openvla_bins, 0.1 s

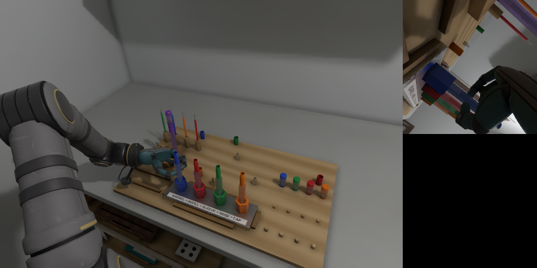R -52 96 655, 73 47 -50, 69 -50 53, 5, tips 15 26 90, 16 49 91, 5 38 53. Base. Camera 1354, -9 -80 -59

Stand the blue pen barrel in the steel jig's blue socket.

128 128 128 128 128 128 0 128 128 128 128 128 128 128 128 128 128 128 128
